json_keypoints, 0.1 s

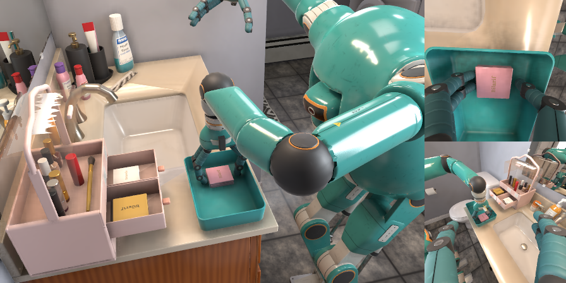R 371 -160 313, 49 73 -49, 85 -51 9, 126, tips 0 -75 146, 12 74 147, -12 74 147. L 436 77 21, 1 -1 -100, -100 1 -1, 69, tips 0 43 145, 12 -43 147, -12 -43 147. Camera 573 783 642, -14 -80 -59, -98 20 -5
{"right": {"points": [313.0, -247.1, 371.0, 309.0, -122.5, 306.2, 433.8, -197.4, 319.2], "thumb": [0.0, -74.9, 145.6], "index": [11.5, 73.6, 146.7], "middle": [-11.5, 73.6, 146.7]}, "left": {"points": [435.6, 77.4, 141.2, 391.7, 77.1, 21.0, 480.7, 76.3, 21.5], "thumb": [0.0, 43.4, 145.4], "index": [11.5, -42.7, 146.6], "middle": [-11.5, -42.7, 146.6]}}

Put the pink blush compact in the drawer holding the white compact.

{"right": {"points": [313.0, -247.0, 371.0, 309.0, -122.4, 306.2, 433.8, -197.3, 319.2]}, "left": {"points": [435.3, 77.7, 139.7, 392.3, 77.1, 19.4, 480.1, 76.3, 20.0], "thumb": [0.0, 41.6, 145.4], "index": [11.5, -40.7, 146.7], "middle": [-11.5, -40.7, 146.6]}}
